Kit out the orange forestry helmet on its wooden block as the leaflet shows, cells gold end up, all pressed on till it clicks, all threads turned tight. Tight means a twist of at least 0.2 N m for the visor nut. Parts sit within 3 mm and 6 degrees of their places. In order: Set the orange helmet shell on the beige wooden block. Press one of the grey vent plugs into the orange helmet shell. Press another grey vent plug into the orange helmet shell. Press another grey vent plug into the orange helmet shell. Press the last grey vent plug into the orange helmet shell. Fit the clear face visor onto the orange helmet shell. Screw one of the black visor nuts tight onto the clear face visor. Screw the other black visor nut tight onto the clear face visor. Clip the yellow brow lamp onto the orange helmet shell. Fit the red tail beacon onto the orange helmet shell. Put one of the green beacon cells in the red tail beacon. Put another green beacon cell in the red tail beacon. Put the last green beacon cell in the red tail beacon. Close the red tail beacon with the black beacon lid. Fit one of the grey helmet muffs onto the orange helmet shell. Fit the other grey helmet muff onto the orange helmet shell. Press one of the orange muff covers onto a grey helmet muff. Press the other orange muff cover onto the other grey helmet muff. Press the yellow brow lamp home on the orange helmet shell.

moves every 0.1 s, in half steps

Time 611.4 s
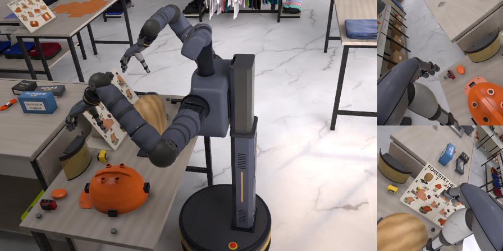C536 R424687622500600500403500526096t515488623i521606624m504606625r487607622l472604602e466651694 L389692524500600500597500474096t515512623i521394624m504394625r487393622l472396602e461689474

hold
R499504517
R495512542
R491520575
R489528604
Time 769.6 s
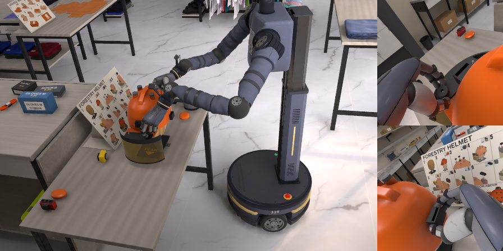C536 R439738654477543413403500526029t515524624i525569625m508569625r490543556l478542551e524738750 L432744580474596503557513581023t515472624i524435626m506434625r490460566l478461559e531706558

L499500504497470500500t500496500i500505500m500504500
L503500500498496499500t500498499i499502499m500501499
L502500497501524498500t501489497i499505498m500505498r500499498l501500498
L499502494501564498500t502482494i498508497m500508496r500500497
L499502494500590500500t502479493i498510497m499509496r500500497l501500497e563456443
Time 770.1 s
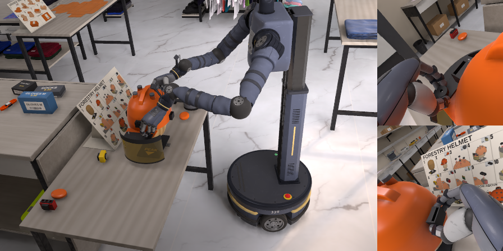C536 R439738654477542413403500526029t515525624i525569625m508569625r490543556l478542551e524738750 L432744580476597509575513565019t516470624i524437625m506437625r490460564l479461558e533706556

L502500494499588502500t501479493i498510497r500500497l501500497
L499498494502578501500r500500497e533456468
L498498496502568501500t499486496i499508498m500506498
L498498496500548503500t500496499i500502499m501502499r500500501l500500501
L500498497500526503500t500501500i500499500m500499500
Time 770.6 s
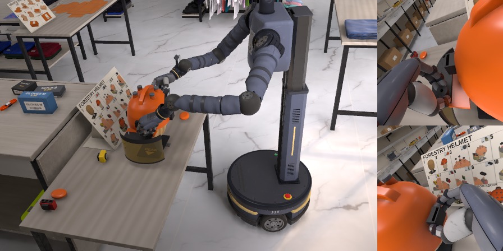C536 R439738654477543413403500526029t515525624i525569625m508569625r490543556l478542551e524738750 L432744580484597521598513512019t518471624i524436625m506437624r490460562l479461556e541697549

L501498498502504501500t500502500i500498500m500497500r500500502
L500498500500482500500t499503500i500497500m500496500
L502500504498456499500t499503500i500497500e498526509
L502502507500436500500e490550523
L501502506500422500500t499499500i500499500m500501500r500500501l500500501
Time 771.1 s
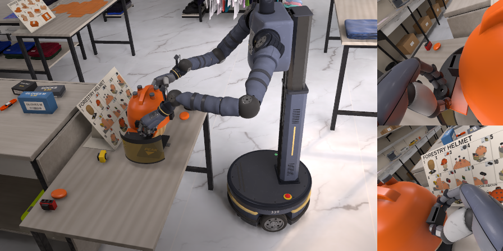C536 R439738654476543413403500526029t515525624i525569625m508569625r490543556l478542551e524738750 L432744580478596515589513545027t517474624i524432626m506433624r490460563l479461557e540702551

L499500504500406500500m500501501r500500502l500500502
L498498506500406500500t498496500i500505500m501503501r500499502l500500503
L499496507497436500500t498496500m501503501
L500498503497468500500t499501500i500506500m500505500
L502498501498488499500t500496499i499502499m500502499
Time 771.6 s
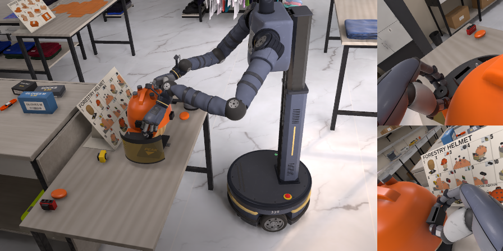C536 R439738654477542413403500526029t515525624i525569625m508569625r490543556l478542551e524737750 L432744580473596500550514586022t515473624i524437626m506436626r491459566l479461560e529711562

Lt502487496i499505498m499505497r500500498l500500498
Lt503479493i499507497m499508496r500500497l501500497
Lt503480493i499509497m500509496
Rt506544479m498478490 L500500500500502500500t502481494m500509496r499500497l501499497
L500500500500508500500m500510496r499500497
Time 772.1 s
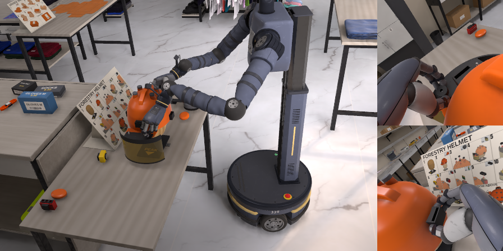C536 R439738654477543413403500526029t516525624i525569625m508569625r490543556l478542551e524737750 L432744580474597500551513585018t515470623i524437625m506436625r490460562l479460556e528711563

L501498498500526500500l500500498
L501498496500564500500r500499497l500500498
L502498494500590500500
L502498494502590501500m500509497r500499497l500499498e552448447
L501498496502582501500
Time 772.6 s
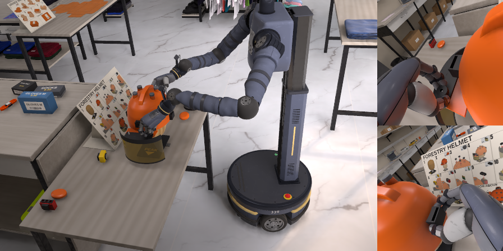C536 R439738654477543413403500526029t516525624i525569625m508569625r490543556l478542551e524738750 L432744580480597516592513537018t516469623i524437625m506436625r490459558l479460553e539703552

L500496497500568503500t500489497i499506498m500506498l500500499
L500496497500544503500t500498500i500501500m500501500r500500501l500501501
L500496497500520503500t500501500i500499500m500499500
L500496500502500501500t500502500i500498500m500498500
L502498501500478500500t500503499i500497499m500496499
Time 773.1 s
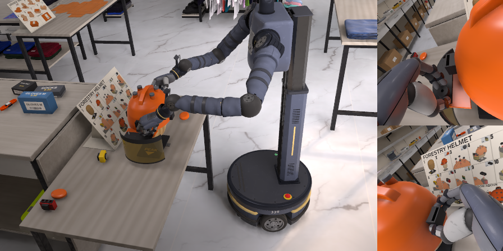C536 R439738654477543413403500526029t516525624i525569625m508569625r490543556l478542551e524738750 L432744579483596520598514515023t516472624i524435625m506434625r490459559l478461554e542699549

L503500505498450499500i500497500e496534515
L502502507500428500500t500499500i499500500m500500499e483556530
L501502506500410500500t499499500i500500501m500501500r500500502l501500502
L499500504499398502500t499502501i499500500m500499501r500501507l501500505
L498498506499416502500t499498501i500505500m500503501r500501507l501500506
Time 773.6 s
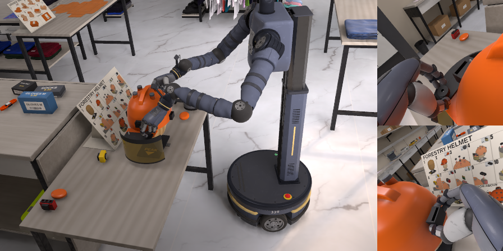C536 R439738654477543413403500526029t516525624i525569625m508569625r490543556l478542551e524738750 L432744580473596504562514577026t516474624i524433625m506432625r490460563l479461557e534712559

L501498506497450500500l500500504
L502500501498482499500t499496500i500505500m500505500
L503500500500506500500t500499500i500501500m500501500
L501500496498540499500t501492498i499504499m500503499r500500499l500500499
L501502496500578497500t501485496i499507498m500506497r500500497l501500497
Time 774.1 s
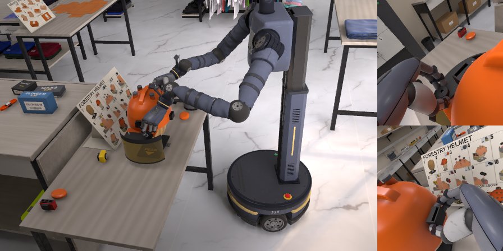C536 R439738654477542412403500526029t516525624i525569625m508569625r490543556l478542551e524738750 L432744580474597504567514573020t516471624i524437626m506436625r490460565l478461559e532713561

L501500496501594498500t501479493i498510496m500509496e561452439
L502500494502588501500i498511496r500500497l501499497
L499500494502578501500t500482494l500500498e525450466
L498498496502558501500t500492498i499505499m500504499l500500499
L498496496500534503500t500501500i500500501m500499500r500500501l500500501
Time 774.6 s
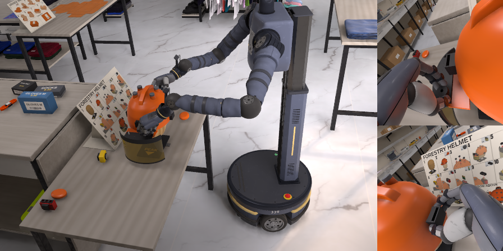C536 R439738654477543413403500526029t516525624i525569625m508569625r490543556l478542551e524738750 L432744580484597520598514514019t517470624i524437625m506436625r490460562l479460556e541702550

L501498498502512501500t500502500i500498500m500498500r500500502l500500502
L502498501500492500500t499503500i500497500m500497500
L502500504500466500500t499504500i500496499m500496500e500524510
L501502506500440500500e492554527
L501502506500422500500t500499500i500499500m500501500
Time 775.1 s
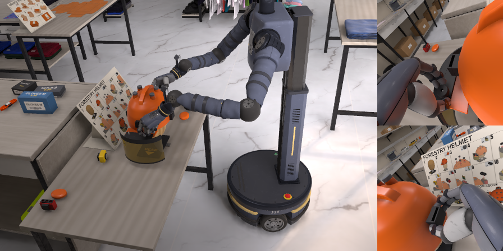C536 R439738654477543413403500526029t516525624i525569625m508569625r490543556l478542551e524738750 L433744580479597515590514541028t516475624i524432625m506431625r490460564l479460558e541707553

L499500504500406500500t499499500m500501500r500500501l500500501
L499496504499400502500t499496500i500504500m500503500r500500502l500501502
L499496507499428502500t499496500i500505500m500504500
L499496504497464500500t499496500i500505500
L500498500498492499500t499500500i499500500m500499500
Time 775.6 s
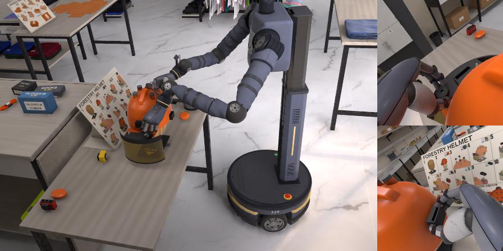C536 R439738654477543413403500526029t516525624i525569625m508569625r490543556l478542551e524738750 L432744580473596500551514585022t515472625i524436626m507435625r490460566l478461559e530717565

L501500498500516500500t501492498i499503499m500503499r500500499l501499499
L501502496500556500500t502484495i499507498m499507497r500500497l501499497
L501502496498588499500t502479493i499510497m499509496
L502500494500594500500r500500497l501500497
L501498493501588498500t500480494i498510497m500509497r500500497l500500498
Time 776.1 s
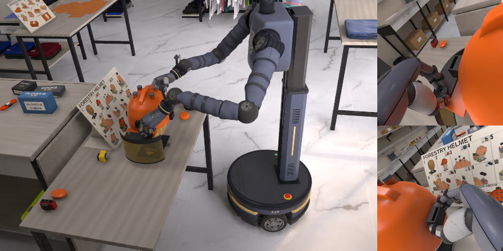C536 R439738654477543413403500526029t516525624i525569625m508569625r490543556l478542551e524738750 L433744580479597515591514539018t517469624i524437625m506436624r490460562l479461556e540711555

L499498494502574501500t499489496i499506498m500506498r500500499
L498496496500548503500t500499500i500501500m500501500r500500501l500500501
L500496497500522503500t500502500i500499500m500499500
L501498498502500501500t500502500i500497500m500497500
L502500501500476500500t499503500i500496500m500496500r500500501
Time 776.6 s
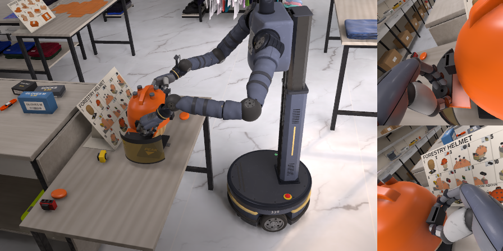C536 R439738654477543413403500526029t516525624i525569625m508569625r490543556l478542551e524738750 L433744579483597520598514515023t518472624i524434625m506434625r490460563l479461556e542706552

L502500504500448500500e492534519
L501500506500426500500t500499500i500501500m500502500
L501500506500408500500t499499500i500501500m500502500r500500501l500500502
L498498506499398502500t498499500i499502500m501500501r500500503l500500503
L499498507499418502500t498496500i499506500m501503501
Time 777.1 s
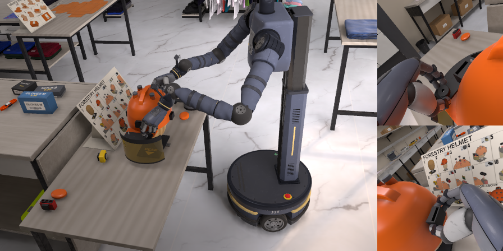C536 R439738654477543413403500526029t516525624i525569625m508569625r490543556l478542551e524738750 L432744580473596503561514578024t516472624i524434626m506433625r491460565l479461559e535717562

L499498507498454499500t499501500m500504500
L500500503498486499500m500505500
L500500500498508499500t501494499i500503499m500502499
L502502497498544499500t501485496i499507497m500505497r500500498l500500498
L501502496501582498500t502478493i498510496m499509495r500500497e561462433
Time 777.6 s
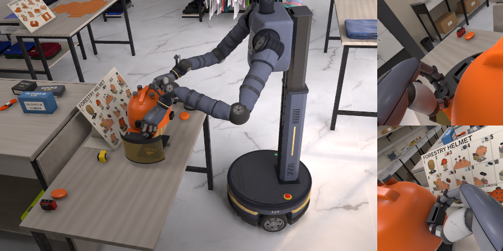C536 R439738654477542412403500526029t516525624i525569625m508569625r490543556l478542551e524738750 L432744580474597503562515577019t516471624i524437626m506436625r491460566l479461559e533718564

L502500494501596498500i498511496l501500497
L502498494502590501500m500509497r500500497
L499498494502578501500t500486496i499509497m500507498
L498498496502554501500t500495499i500503499m500502499r500500501l500500501
L500498497500530503500t500501500i500499500m500499500
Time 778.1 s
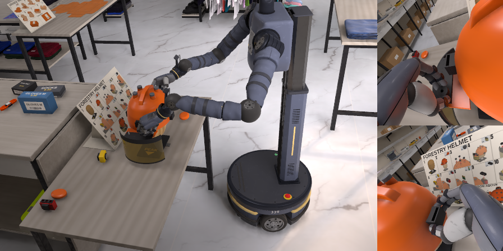C536 R439738654477543413403500526029t516525624i525569625m508569625r490543556l478542551e524738750 L432744580484597520598514513019t517470624i524436625m506436625r491460563l479461557e542708553

L501498498500506503500t500502500i500498500m500498500
L502500501500486500500t499503500i499497500m500497500
L502500504501456498500t499503500i499497500m500497500e495528516
L501500506500430500500
L501500506500412500500t500499500i500501500m500501500
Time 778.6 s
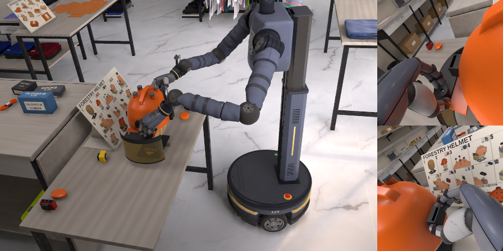C536 R439738654477543413403500526029t516525624i525569625m508569625r490543556l478542551e524738750 L433744580478597513587514547027t516474624i523432625m506432625r491460564l479461558e541713556

L501498506499400502500i500501500
L499498507499410502500t499496501i501505500m501504501r499500502l500500502
L498498506497442500500t499496501i500505500m501504501
L500498503498476499500t499499500i500505500m500504500
L502500501498502499500t500493498i499503499m500503498
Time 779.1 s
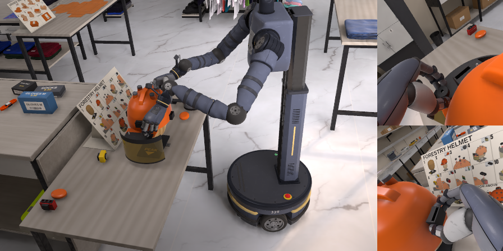C536 R439738654477542413403500526029t516525624i525569625m508569625r490543556l478542551e524738750 L432744580473596500551514585022t515472625i524436626m506436626r490460566l479461559e530721569

L500500497500532500500t502485495i499506498m499506497r500499498l500500498
L501502496501572498500t503477492i498510496m499509495r500500497
L502500494501594498500t502479493l501500497
L501498493500594500500t500479493i499511497m500510497r500500497
L498498496502586501500t499483495i499510497m500508498l501500498
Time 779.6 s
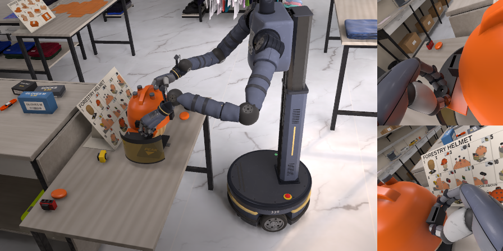C536 R439738654477543413403500526029t516525624i525569625m508569625r490543556l478542551e524738750 L433744580481597516594513533018t518469624i524436625m505437624r490460562l479460556e541714557

L498496496500562503500t499493498i499504499m500503499r500500499l500499500
L500496497500536503500t500501500i499499500m500500499r500500502l500500501e503478487
L500498500502516501500t500502500i500498500m500498500r500500502
L500498500t500502500i500497500m500496500
Lt500503500i500496500m500496500
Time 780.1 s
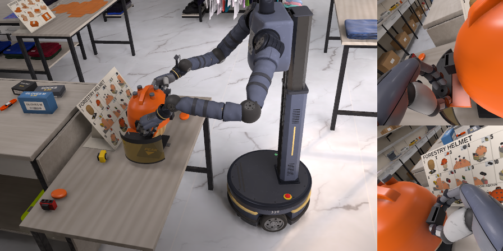C536 R439738654477543413403500526029t516525624i525569625m508569625r490543556l478542551e524738750 L433744580484597521599514510024t518472624i523433626m505434625r490460563l479460557e542709553

hold
Lt499503500r500500501l500500501
Lt498502500m501499501r500500502l500500502
L500500500500494500500m501499501
L500500500500486500500t498501500m501499501r500500502
L502502504500462500500m500499500
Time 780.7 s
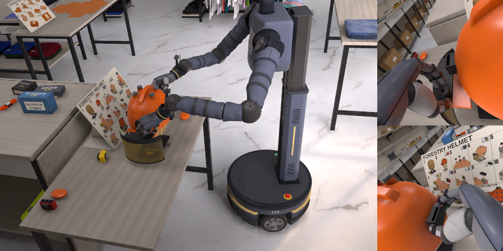C536 R439738654477543413403500526029t516525624i525569625m508569625r490543556l478542551e524738750 L432744579483596520598514515030t516475624i523430626m506431625r490460565l478460559e542709553

L502502504498436499500t499501500
L501502506498420499500t500499500i500501500m500501500l500501501
L499500507500406500500t500493499i500504499m500504499r500499499l501500500
L499500507500404500500t500496500i500505500m500504500r500499500
L498498506500432500500t500496500i500505500m500505500
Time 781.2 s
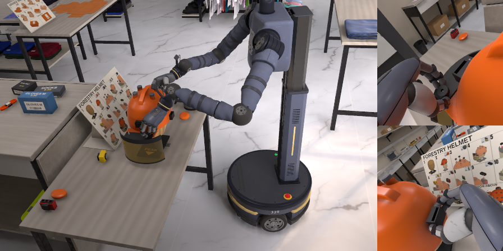C536 R439738654477543413403500526029t516525624i525569625m508569625r490543556l478542551e524738750 L432744580474596504562513577023t515472624i523434625m506434625r490460566l479461559e533720565

L499498504498468499500t500502500i500504500m500504500l500500501
L500500500498496499500t500497499i500502499m500501499
L501500498500520500500t501488497i500504498m500504498r500500498l500500498
L501502496500558500500t502481494i499508497m500508496r500500497e547474448
L501502496500590500500t501480494i499509497m500509497
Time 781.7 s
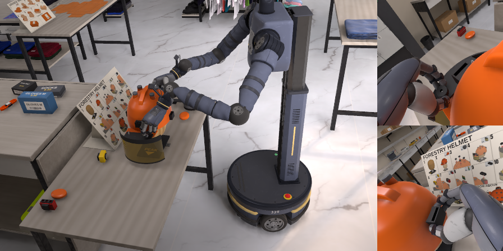C536 R439738654477542412403500526029t516525624i525569625m508569625r490543556l478542551e524737750 L432745580475597506567513573019t516470624i524436625m506436624r490459564l479460558e534719564

L502498494500594500500i498510497r500500497l501500498
L501498493502588501500r500500497l501500498
L498498493502572501500t500490497i499506499m500505498r500500499l500500499
L498498496502544501500t500499500i500501500m500501500r500500501l500500501
L500498497502518501500t500502500i500499500m500499500r500500502
